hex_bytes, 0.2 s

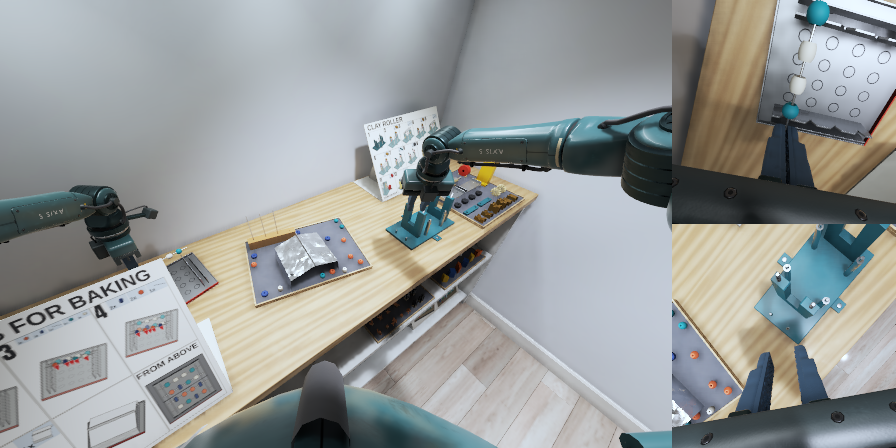R 222 400 537, 3 96 29, 100 -2 -4, 24. L -518 498 392, -8 99 -9, 74 0 -67, 1. Base. Camera 572, 0 65 76, 100 0 0

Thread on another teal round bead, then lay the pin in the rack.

800800800800800800C8B7977FB8C8800800800FFF800800800
